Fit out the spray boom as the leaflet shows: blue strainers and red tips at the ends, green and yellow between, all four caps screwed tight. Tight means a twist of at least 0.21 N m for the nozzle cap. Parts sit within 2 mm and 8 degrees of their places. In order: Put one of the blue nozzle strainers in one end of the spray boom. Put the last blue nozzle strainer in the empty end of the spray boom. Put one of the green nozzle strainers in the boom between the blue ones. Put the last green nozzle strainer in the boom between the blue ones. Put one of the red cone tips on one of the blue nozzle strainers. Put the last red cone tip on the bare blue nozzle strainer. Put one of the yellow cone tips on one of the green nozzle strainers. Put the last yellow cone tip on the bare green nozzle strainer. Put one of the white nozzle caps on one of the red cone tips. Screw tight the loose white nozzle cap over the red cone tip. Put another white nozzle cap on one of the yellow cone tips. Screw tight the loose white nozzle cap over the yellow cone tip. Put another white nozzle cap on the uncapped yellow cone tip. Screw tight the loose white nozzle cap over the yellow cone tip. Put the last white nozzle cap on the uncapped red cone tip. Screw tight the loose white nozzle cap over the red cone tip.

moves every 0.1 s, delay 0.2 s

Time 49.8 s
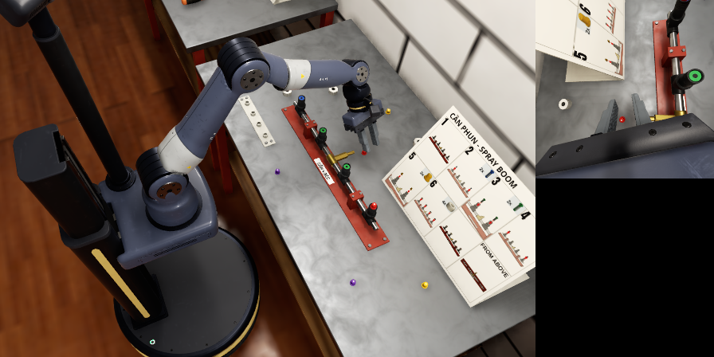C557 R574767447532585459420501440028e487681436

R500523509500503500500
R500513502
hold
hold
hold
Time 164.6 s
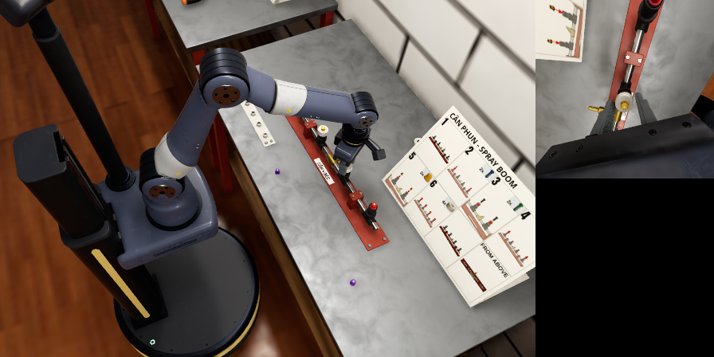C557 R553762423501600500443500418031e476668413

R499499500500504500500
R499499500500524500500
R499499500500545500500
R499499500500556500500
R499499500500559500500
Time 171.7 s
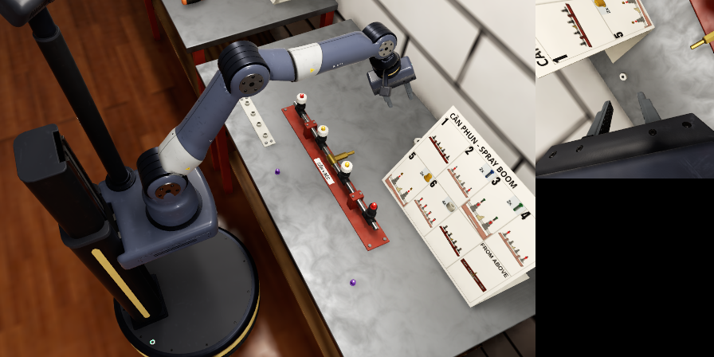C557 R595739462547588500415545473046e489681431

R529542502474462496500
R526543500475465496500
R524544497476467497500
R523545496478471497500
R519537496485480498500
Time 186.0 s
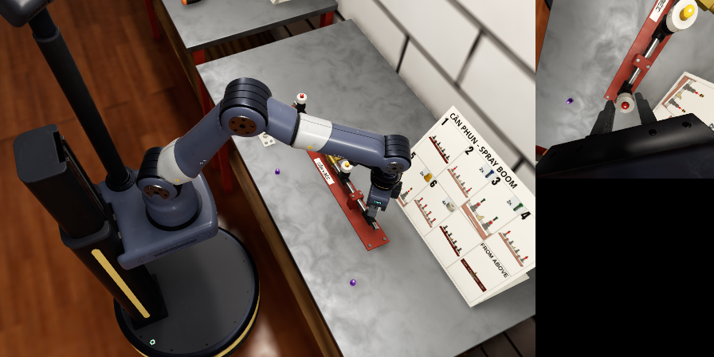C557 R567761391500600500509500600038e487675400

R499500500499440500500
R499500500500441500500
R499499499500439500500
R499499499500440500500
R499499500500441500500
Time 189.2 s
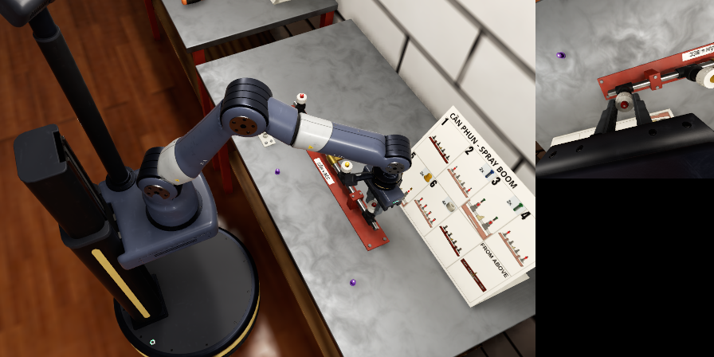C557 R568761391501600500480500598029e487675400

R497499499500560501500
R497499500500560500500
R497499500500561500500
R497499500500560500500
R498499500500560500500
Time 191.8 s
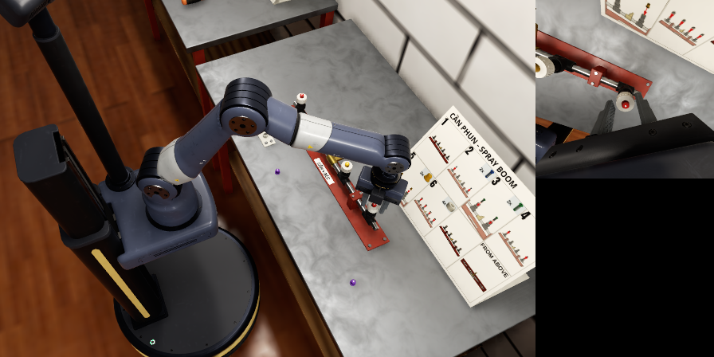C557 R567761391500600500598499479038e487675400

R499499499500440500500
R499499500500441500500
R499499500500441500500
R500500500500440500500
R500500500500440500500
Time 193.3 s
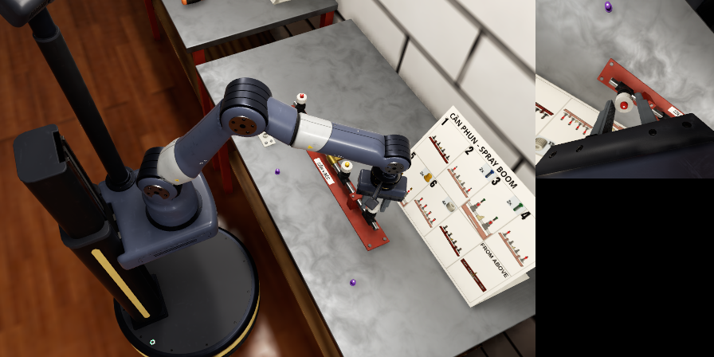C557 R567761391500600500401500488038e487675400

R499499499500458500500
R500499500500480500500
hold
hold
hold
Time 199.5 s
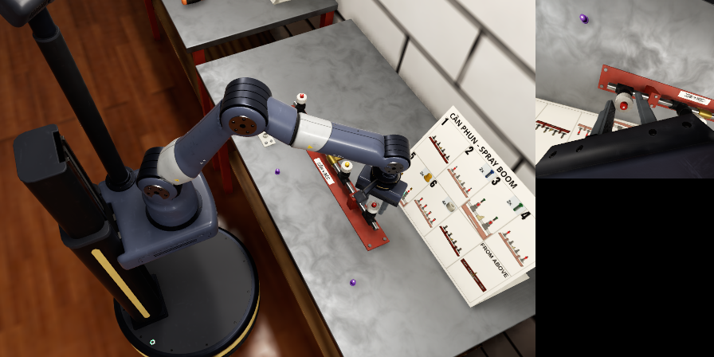C557 R567762390501600500405501532038e487675400

R499500500500443500500
R499499500500449500500
R499499500500469500500
hold
hold
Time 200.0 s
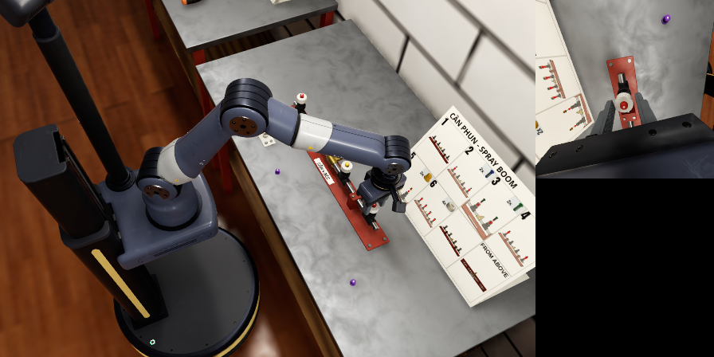C557 R567762390500600500422500437038e487675400

R499500500500500500500
hold
R499499500500500500479
hold
hold
hold
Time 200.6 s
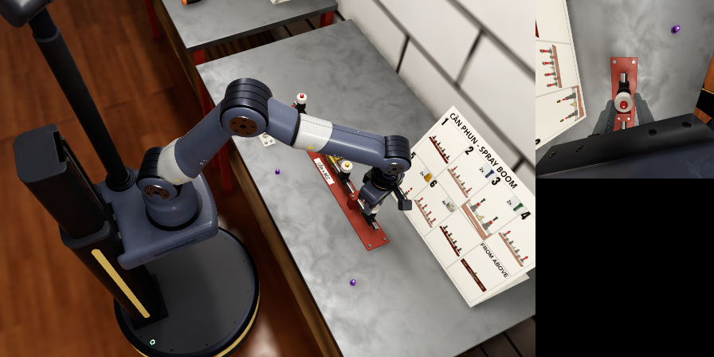C557 R568762391500600500425500434029e487675400

R498499499500504500500
R498499499500523500500
R498499499500545500500
R498499499500557500500
R498499499500560500500
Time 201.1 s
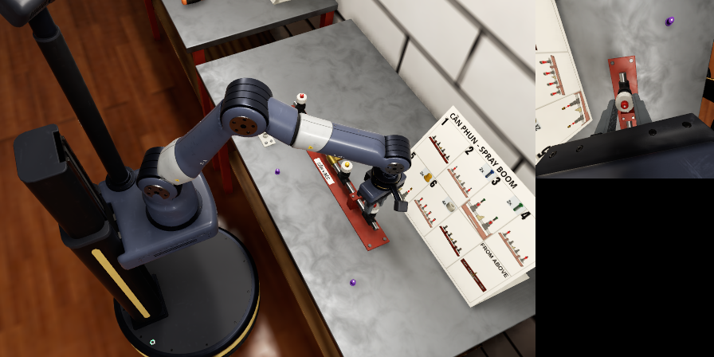C557 R568762391501600500407501462029e487675400

R498499499500561500500
R498499499500561500500
R498499499500562500500
R498499499500561500500
R498499499500561500500
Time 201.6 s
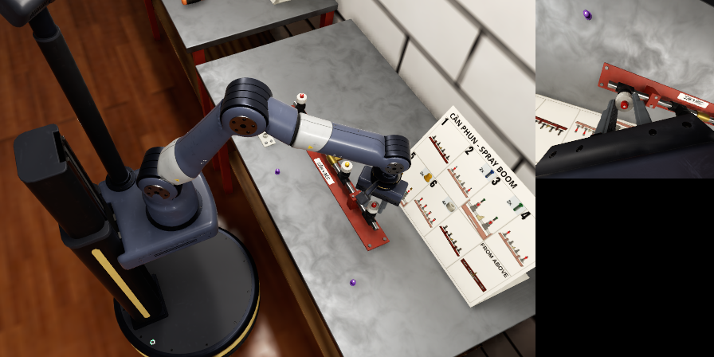C557 R568762391501600500425501566029e487675400

R497499499500560500500
R497499499501561500500
R497499499501562500500
R497499499501562500500
R497499500501561500500
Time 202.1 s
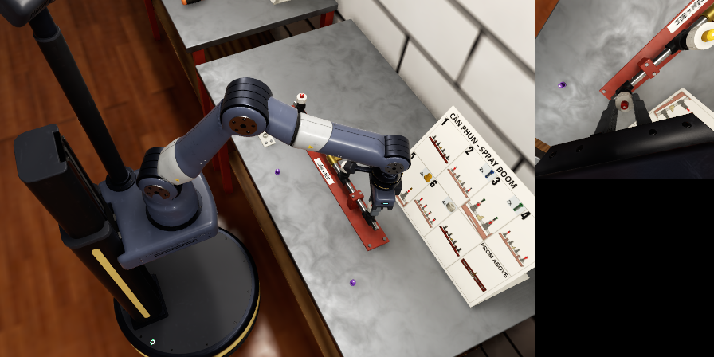C557 R568762391501600499527500596029e487675401

R497499500501561500500
R498499500501561500500
R498499500501560500500
R498499500501561500500
R498499500500560500500
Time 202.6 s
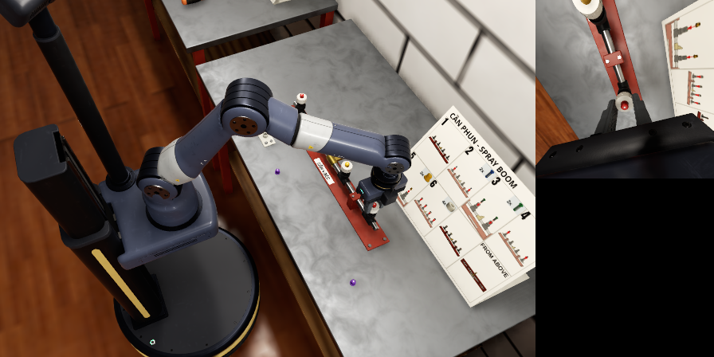C557 R568762390500600499598500518029e487675400

R498499500500556500500
R498499500500547500500
R498499500500537500500
R498499500500530500500
R498499500500524500500
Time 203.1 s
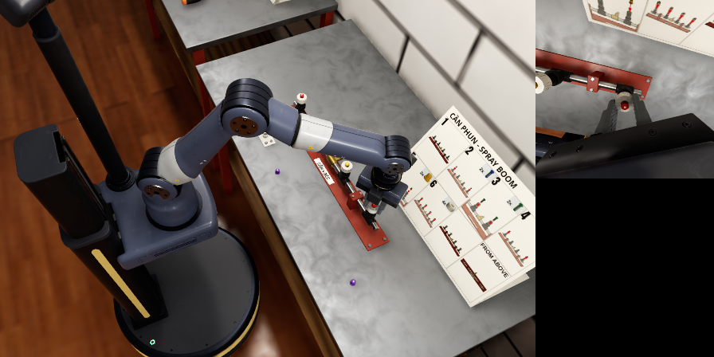C557 R568762390500600499574500433029e487675400

R498499500500515500500
hold
hold
R499499500500502500517
hold
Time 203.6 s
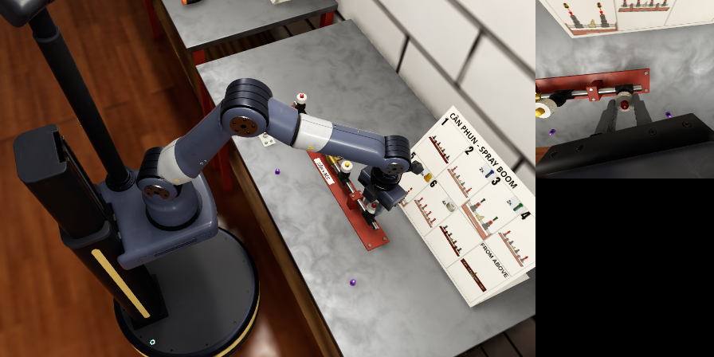C557 R567762390500600499558499419029e487675400

hold
hold
hold
hold
R498484500
R496468500
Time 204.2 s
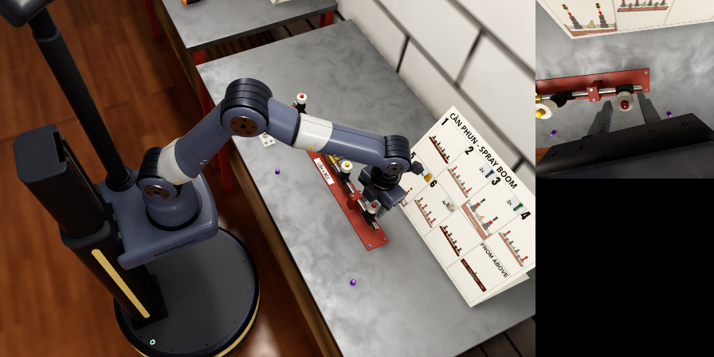C557 R567762390500600499557499418046e487675400

R483461502
R469462504
R458468505
R454476506
R459484505
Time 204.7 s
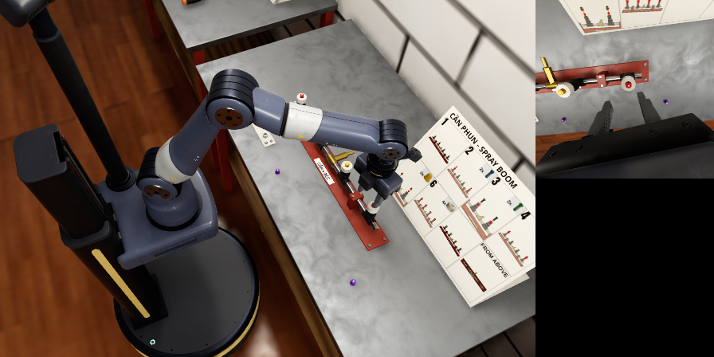C557 R559746392501600499557499418046e473666402

R469490504
R483495502
R494498500
hold
hold
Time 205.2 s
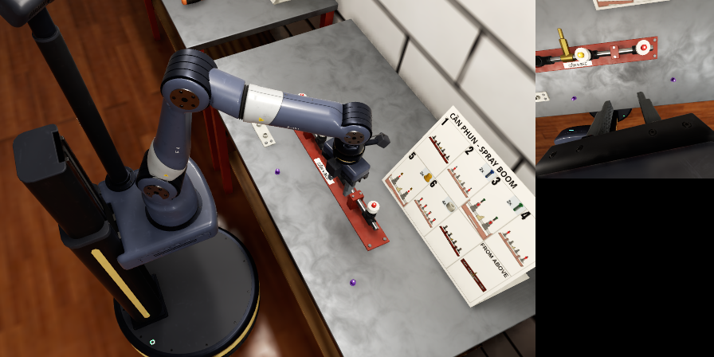C557 R543739394501600499557499418046e460660404

hold
hold
hold
R500500500
hold
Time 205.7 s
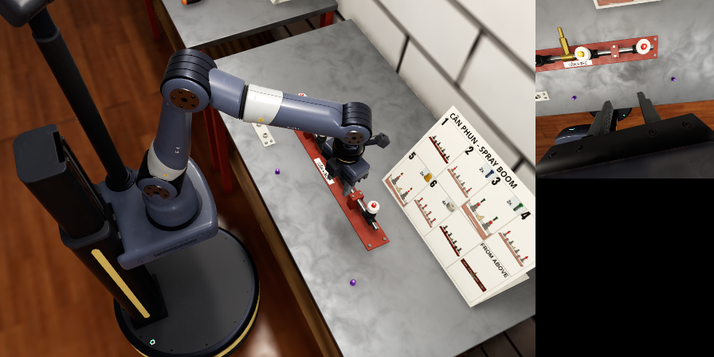C557 R543739394500600499557499418046e460660404

hold
hold
hold
hold
hold
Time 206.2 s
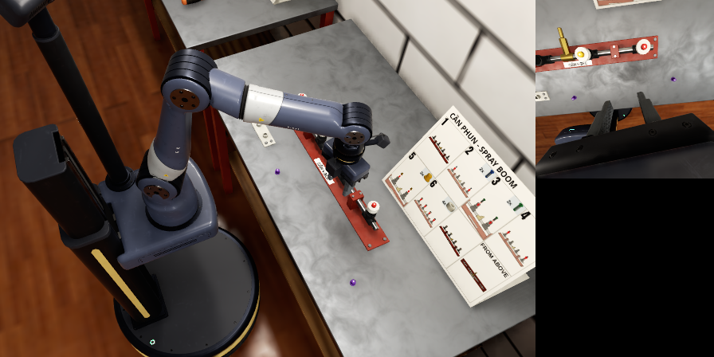C557 R543739394500600499557499418046e460660404

done
